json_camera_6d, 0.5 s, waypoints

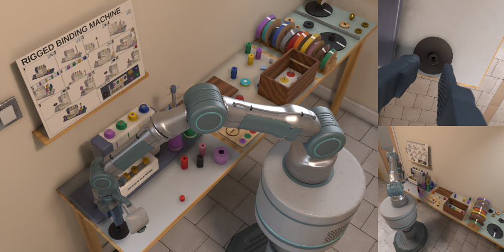R -241 319 1418, 7 71 70, 74 43 -51, 30. Base. Camera 1341, 0 -68 -74
{"arm": {"position": [-0.241, 0.319, 1.418], "rotation": [0.664, -0.553, 0.503, 0.744, 0.429, -0.511], "gripper": 0.030}, "base": [0.000, 0.000, 0.000]}

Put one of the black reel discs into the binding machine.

{"arm": {"position": [-0.238, 0.365, 1.463], "rotation": [0.664, -0.552, 0.504, 0.745, 0.430, -0.511], "gripper": 0.030}, "base": [0.000, 0.000, 0.000]}
